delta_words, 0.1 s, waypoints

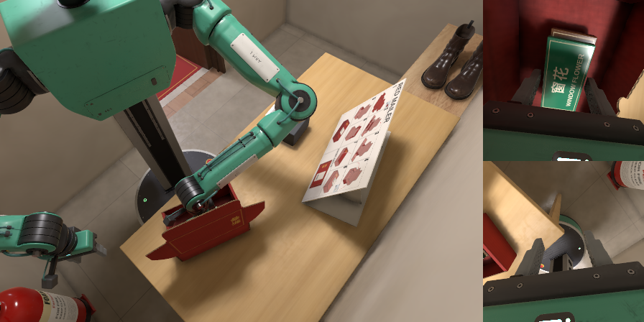R -481 820 200, 0 100 0, -97 0 -23, 60. L -191 944 337, 0 100 -1, -42 1 91, 66. Base. Camera 994, -7 86 51, 100 8 0

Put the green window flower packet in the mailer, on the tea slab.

R away 1 tipaway 0 L up 2 tipaway 0 open 7 B500500500
